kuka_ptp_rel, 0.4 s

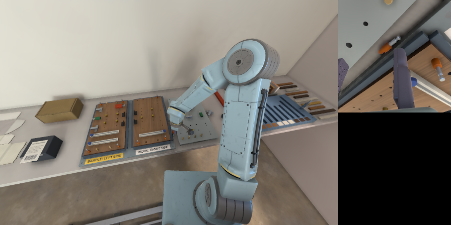R joints 7 32 41 133 -55 34 -5, 387 158 48, 0 0 -100, -92 38 0, 58. Torso joints 487. Base. Head 2 49. Camera 17 187 655, 65 2 -76, 3 -100 0

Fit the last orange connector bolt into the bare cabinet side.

PTP_REL {A1 -4.99, A2 -1.22, A3 -6.25, A4 -2.35, A5 7.57, A6 -1.19, A7 27.76}
